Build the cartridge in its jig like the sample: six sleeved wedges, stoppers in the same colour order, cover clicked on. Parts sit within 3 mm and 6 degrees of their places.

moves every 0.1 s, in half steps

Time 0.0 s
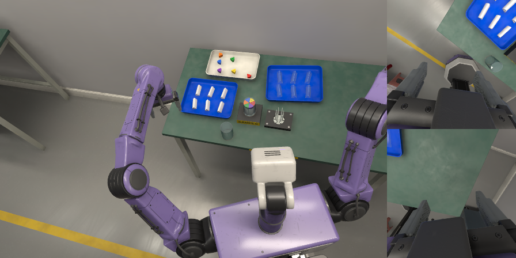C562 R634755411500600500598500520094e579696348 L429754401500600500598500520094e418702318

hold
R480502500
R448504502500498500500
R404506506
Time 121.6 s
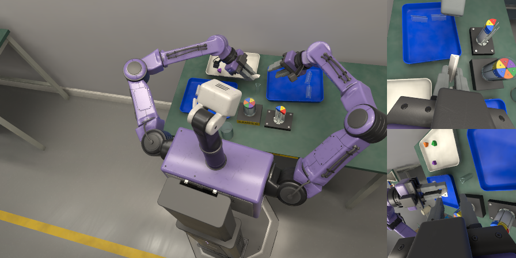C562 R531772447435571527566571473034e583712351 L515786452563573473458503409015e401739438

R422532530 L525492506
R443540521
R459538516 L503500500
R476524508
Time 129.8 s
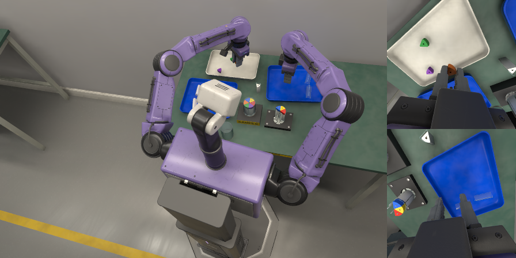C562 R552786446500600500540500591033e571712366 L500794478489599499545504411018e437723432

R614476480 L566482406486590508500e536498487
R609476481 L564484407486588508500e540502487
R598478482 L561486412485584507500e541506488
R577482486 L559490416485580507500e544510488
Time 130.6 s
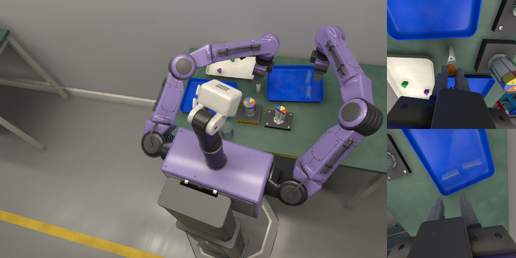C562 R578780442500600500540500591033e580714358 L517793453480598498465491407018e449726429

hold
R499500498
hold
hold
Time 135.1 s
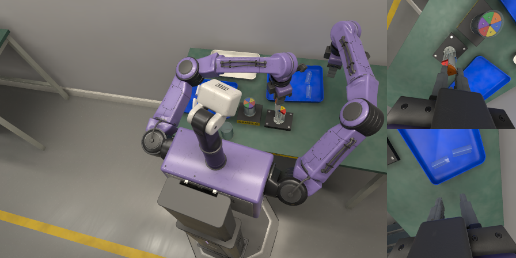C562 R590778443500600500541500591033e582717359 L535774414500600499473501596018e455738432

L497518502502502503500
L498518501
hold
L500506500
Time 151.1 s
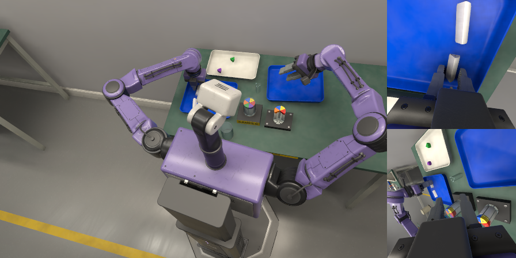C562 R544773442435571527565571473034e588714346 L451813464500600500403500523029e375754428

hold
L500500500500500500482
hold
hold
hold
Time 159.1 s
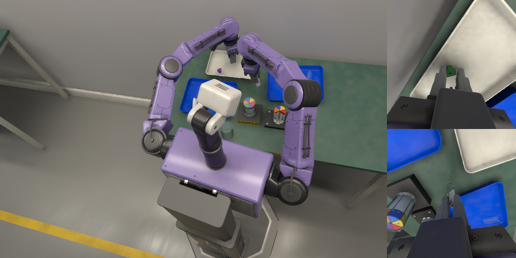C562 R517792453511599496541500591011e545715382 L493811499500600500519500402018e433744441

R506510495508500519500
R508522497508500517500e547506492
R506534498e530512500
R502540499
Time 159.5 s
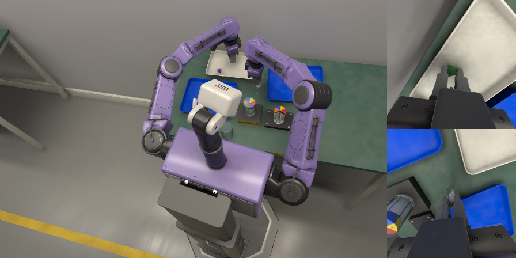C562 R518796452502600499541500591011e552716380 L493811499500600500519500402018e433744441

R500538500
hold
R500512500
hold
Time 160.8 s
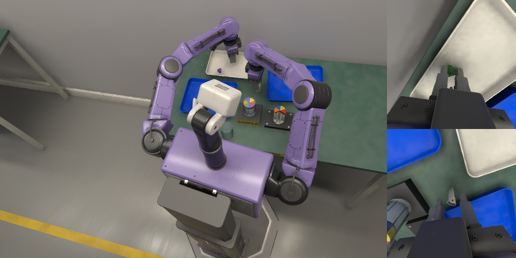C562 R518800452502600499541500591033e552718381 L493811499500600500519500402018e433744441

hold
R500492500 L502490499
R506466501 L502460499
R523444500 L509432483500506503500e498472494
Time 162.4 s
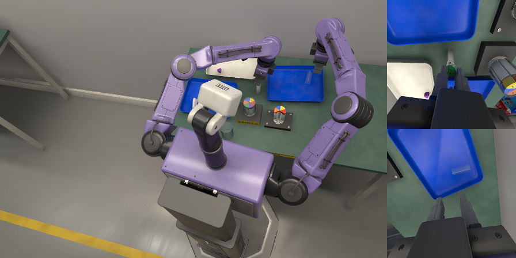C562 R579780451499600500541500591033e578719367 L519795452479598498463490408018e449731432

R506498501
hold
hold
L498506501500506500500
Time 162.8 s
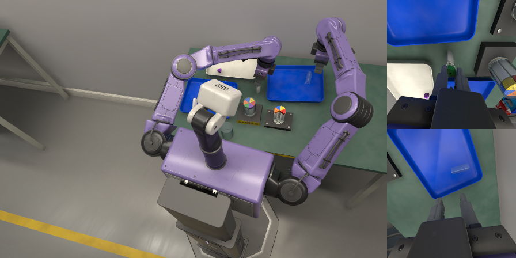C562 R580780451500600500541500591033e578719367 L519795452480598498463490408018e449731432

L498510504500512500500
L498512501
L501510502
L503508500
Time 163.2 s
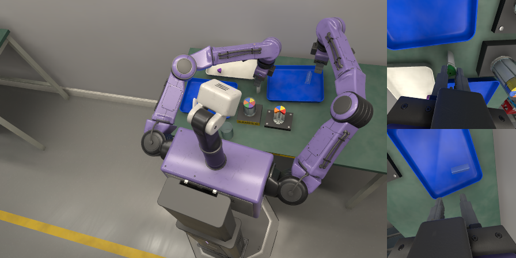C562 R580780451500600500541500591033e578719367 L519797452479598499458490410018e449732433

L506506501500500497500
L503506500502500486500
L500506500502500476500
L497508500503500468500
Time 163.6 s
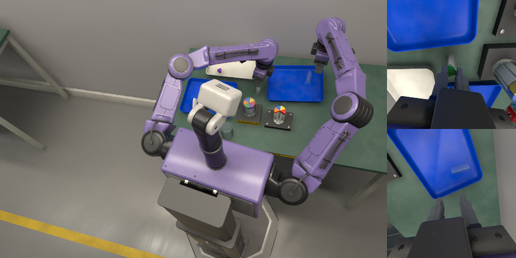C562 R580780451500600500541500591033e578719367 L519798452488599500457494410018e446732434

L497512500503502468500e428512528
L497518500502500476500
L500524500
hold
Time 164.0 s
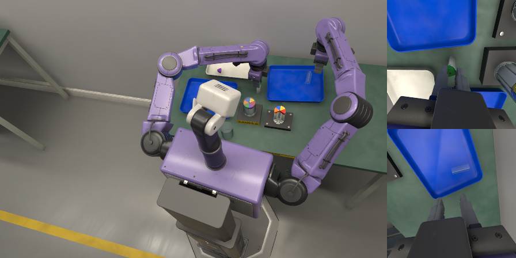C562 R580780450500600500541500591033e578719367 L519799452501600501457502410018e437733438

hold
hold
L501526502
L500528500
hold
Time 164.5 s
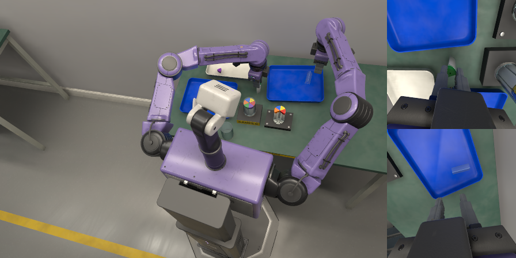C562 R580780450500600500541500591033e578719367 L519799452501600501457502410018e436734438

hold
L501524502
hold
hold
L501512502
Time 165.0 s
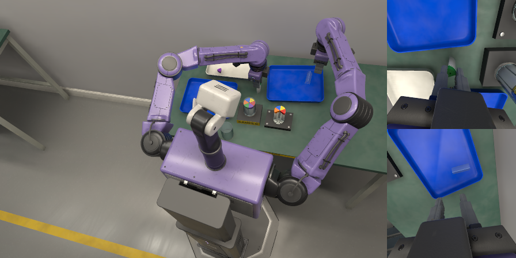C562 R580780450500600500541500591033e578719367 L519799452501600501457502410018e436734438

L501502502
L501500502
hold
hold
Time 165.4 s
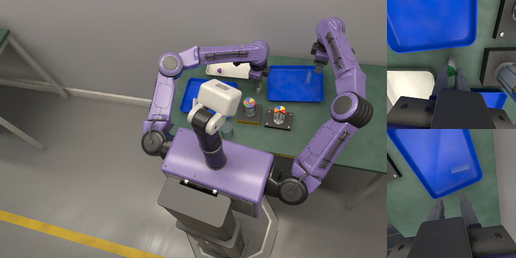C562 R580780451500600500541500591033e578719367 L519799452501600500457501410018e437733437

hold
L499500498500502500516
hold
hold
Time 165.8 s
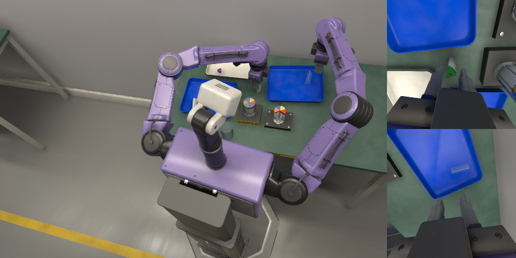C562 R580780451500600500541500591033e578719367 L519799452501600501456501410034e437733437

hold
L500492500498498501500
L501478502
L501474502
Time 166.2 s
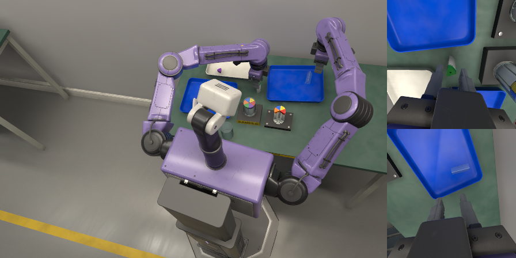C562 R580780451500600500541500591033e578719367 L519797452500600500457500410034e437733437

L501480502
hold
hold
hold
L500500500500500500466
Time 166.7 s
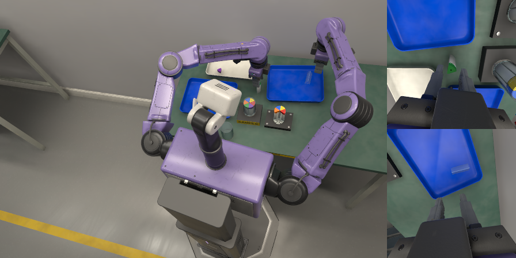C562 R580780451500600500541500591033e578719367 L519795452500600500457500410034e437732437

hold
hold
hold
hold
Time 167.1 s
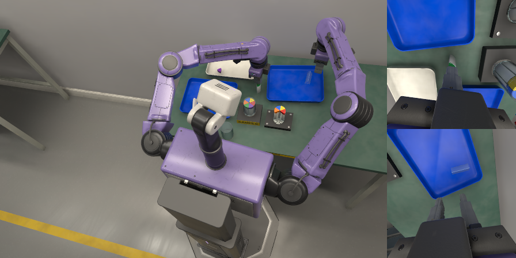C562 R580780451500600500541500591033e578719367 L519795452500600500457500410000e437732437

L500508500
L500514500
L500518500
L500514500
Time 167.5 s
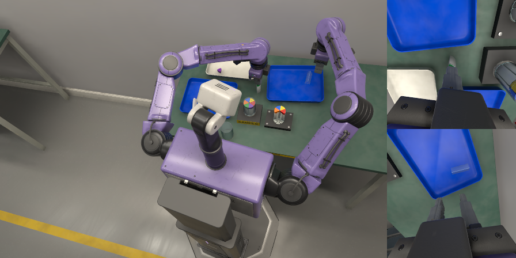C562 R580780451500600500541500591033e578719367 L519797452500600500457500410000e437732437

L502512499
L500516500
L500522500
L500526500
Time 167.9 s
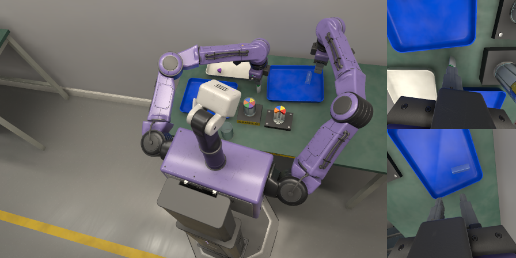C562 R580780450500600500541500591033e578719367 L519797452501600501457501410000e437732437

L500528500e502518506
hold
hold
hold
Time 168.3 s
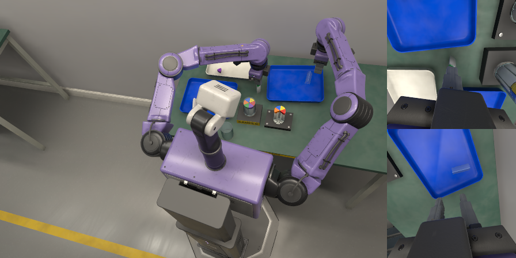C562 R580780450500600500541500591033e578719367 L519798452501600501457501410000e437733437

L498512501
L498498501
L498494501
hold
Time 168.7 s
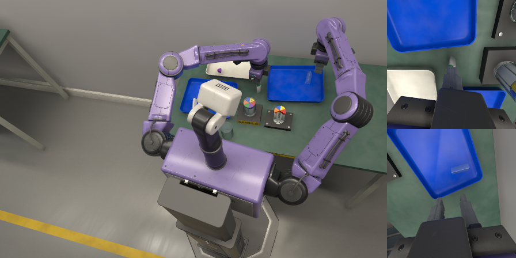C562 R580780451500600500541500591033e578719367 L519797452500600500457500410000e437733437

hold
hold
hold
hold
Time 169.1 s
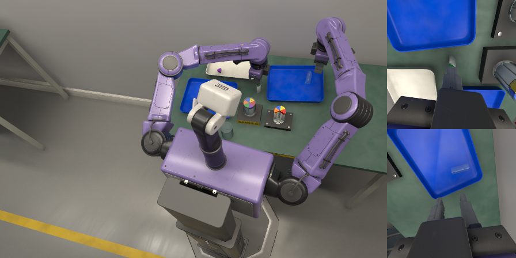C562 R580780451500600500541500591033e578719367 L519797452500600500457500410000e437733437

L500500500500500500534
hold
hold
hold
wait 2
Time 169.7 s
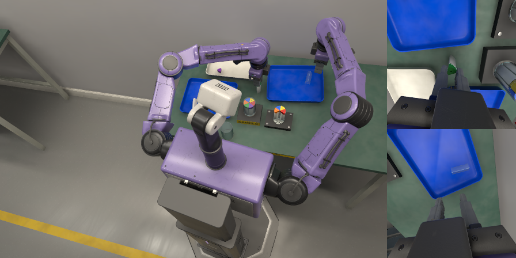C562 R580780451500600500541500591033e578719367 L519797452500600500457500410033e437732437

hold
hold
L499506498
L496514498
L495518496
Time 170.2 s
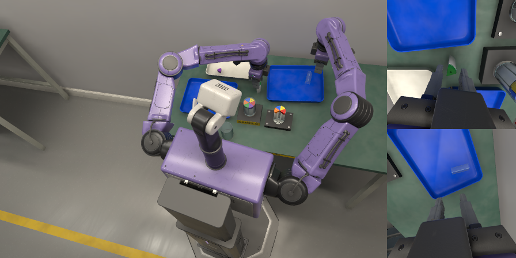C562 R580780451500600500541500591033e578719367 L519798452500600500457500410034e437733437

L496512498
hold
hold
hold
L500500500500500500475
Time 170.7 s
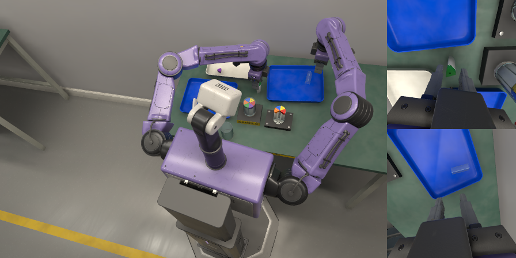C562 R580780451500600500541500591033e578719367 L518799452500600500457500410034e436733437

hold
hold
hold
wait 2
L500472497500502500500
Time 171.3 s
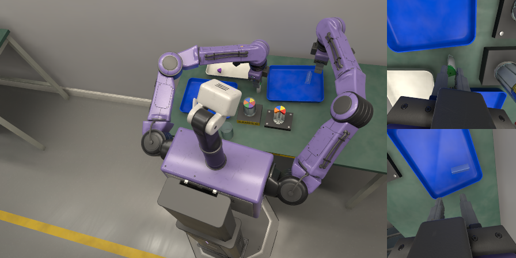C562 R580780451500600500541500591033e578719367 L518799452500600500457500410018e437733437

L502444493500508500500e501480492
L511416471500528500500e505470486
L520408447500550500500e513472485
L526412426501570502500e519474482
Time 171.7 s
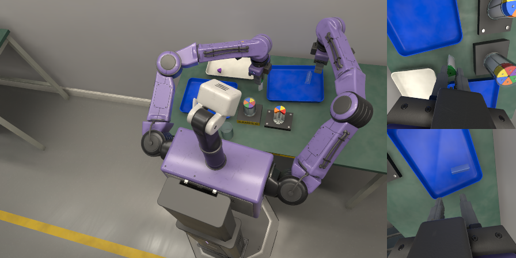C562 R580780451500600500541500591033e578719367 L520786447500600500441500419018e437729435

L532424414501580502500e528480484
L536436409500586500500e533486484
L536446406498590501500e538492483
L536458403498594501500e542502485
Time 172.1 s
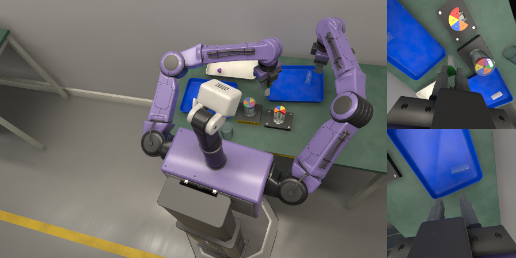C562 R580780451500600500541500591033e578719367 L526775431500600500409500458018e442726433

L536470403498594501500
L538482405499592498500
L534492410499586498500
L526506429499568498500e538524493
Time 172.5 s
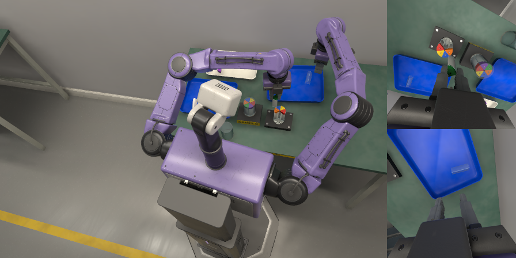C562 R580780451500600500541500591033e578719367 L532772415500600500401500510018e450727430

L519516450499548498500e529526498
L509516473500526500500e517522502
L503510488500512500500e508510501
hold
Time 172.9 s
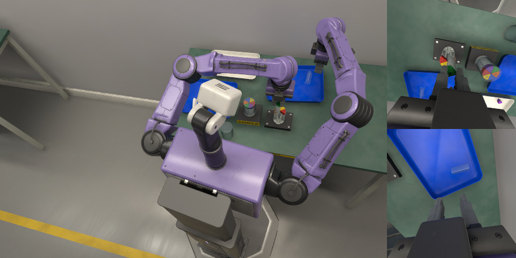C562 R580780451500600500541500591033e578719367 L534774411500600500404500527018e454731430

hold
L500500500
hold
L500502500
L500508500502498503500
L500514500504498505500
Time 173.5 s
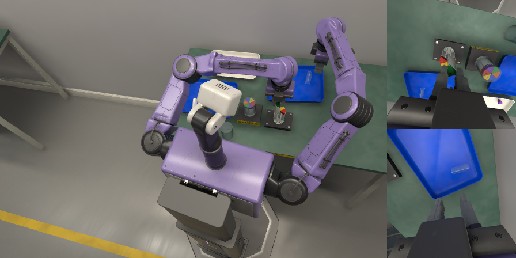C562 R580780451500600500541500591033e578719367 L534774410500600500404500526018e454731430

L500518500
L500516500
hold
hold
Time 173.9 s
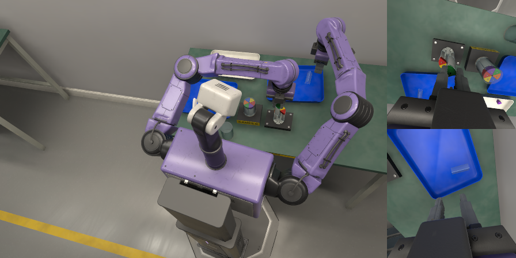C562 R580780451500600500541500591033e578719367 L534777410498600502403498526018e455731429

hold
hold
L500516500
L501534502
L500554500
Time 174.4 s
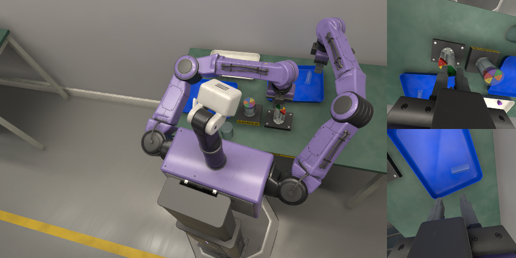C562 R580780451500600500541500591033e578719367 L534778411498600502403498526018e455733430

L500562500e503540513
L500560500
L500548500
L500528500
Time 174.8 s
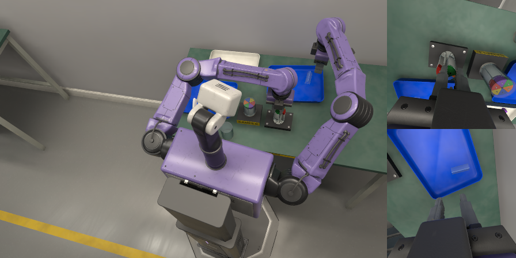C562 R580780451500600500541500591033e578719367 L534789411498600502403497526018e455739432

hold
hold
hold
R500500500500500500496 L500500500500500500516
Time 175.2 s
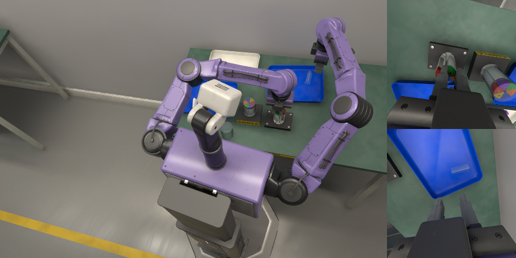C562 R580780451500600500541500591033e578719367 L534791411498600502403498526018e455739432

hold
hold
hold
R500502500500498500500 L498498501500498500500
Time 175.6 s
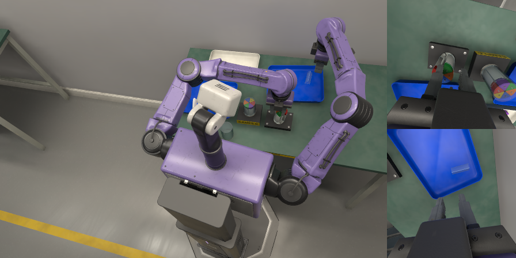C562 R580780451500600500541500591029e578719367 L534791411498600502403498526034e455739432

R498506504500488500500 L495478506499488498500
R499512508500474500500 L488458514498474494500
R497522515500454500500 L475450532492444486500e443472519
R496530521500436500500 L461456551487416480500e414474529
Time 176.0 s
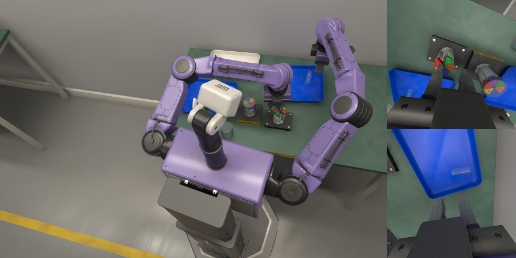C562 R580782452500600500524500597029e578721368 L532785414503600499400503506034e451736433

R494538525500424500500 L449462565482396476500e393478532
R494542528502418499500 L446464570477390477500e386478525
R494544528502416499500 L446464570472388481500e385484518
R494542525502414499500 L446466567467388483500e389488510
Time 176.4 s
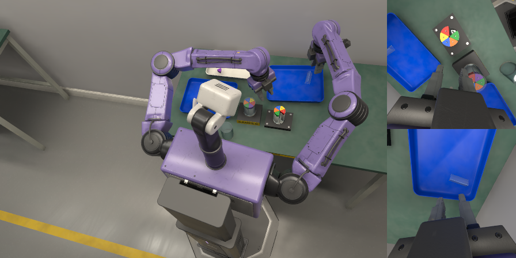C562 R579789457500600500476500597029e579727372 L523778425519598493418512443034e432732438

R495542526500414500500 L446470567462390484500e392494505
R495542526500414500500 L446476567458392485500e394502501
R495544526500414500500 L446478570452392487500e401506496
R494544525500414500500 L446482570449394489500e405510492
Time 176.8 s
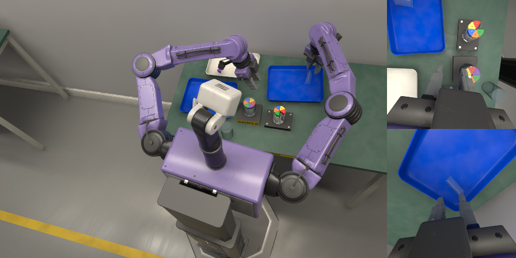C562 R578797461500600500432500573029e578735377 L514774437535593485470496405034e414732438

R494546525500416500500 L446486570443396491500e412512487
R496546524502424499500 L444492569439398494500e418516485
R496546518502442499500 L446496570435400495500e425520485
R497540512502464499500 L446498570432402497500e429522484
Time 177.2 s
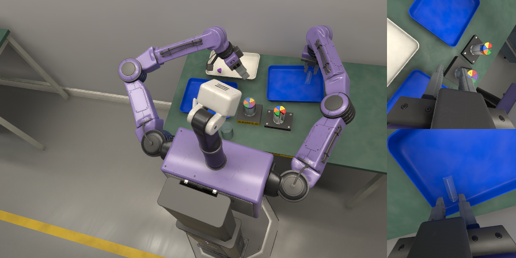C562 R577805465500600500408500540029e576742381 L505773449550584479527462412034e399735436

R499526506501482502500 L446498570428406498500
L444500569426412499500
R500504500 L451500561432424500500
L461500548443440501500
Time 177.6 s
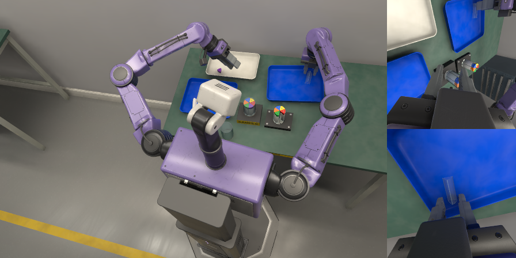C562 R577807466500600500406499535029e576744382 L496773460562574474561433458034e389738434

L476500531464464500500
hold
hold
hold
L500500497500500500500
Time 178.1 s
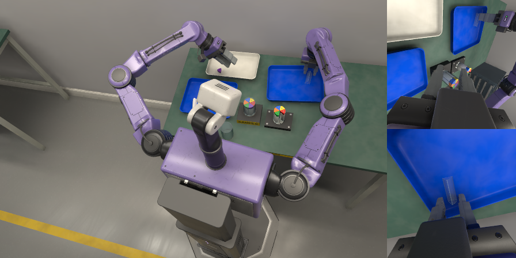C562 R577807466500600500406499535029e576744382 L493773463566570473565429473034e387739433

R500500500
R500508500
R501524502499498498500
R501536502
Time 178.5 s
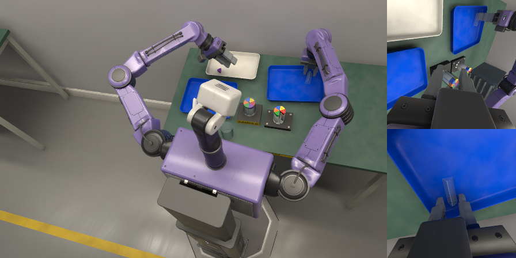C562 R577809466500600500406500534029e576745382 L493773463566570473565429473034e387739433

R501538502
R500530500
hold
R500506500 L500498500
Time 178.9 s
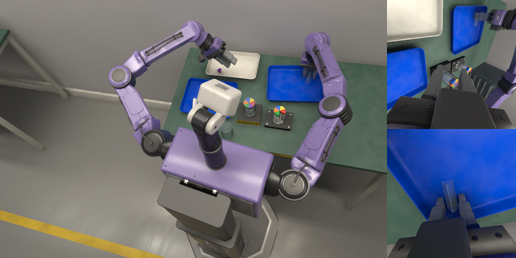C562 R577814466500600500406500534029e575747383 L493773463566570473565429473034e387739433

R500502500
hold
L500500500
R500500500500500500487
hold
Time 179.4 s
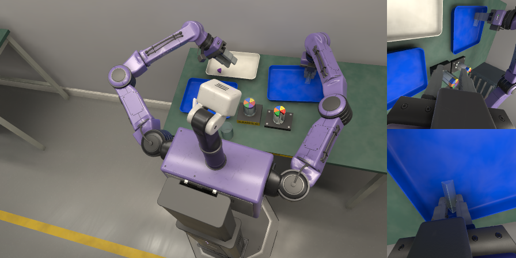C562 R577814466500600500406500534020e575747383 L493773463566570473565429473034e387739433

hold
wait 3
R500472500
R494446499501504502500
R469426493504524512500
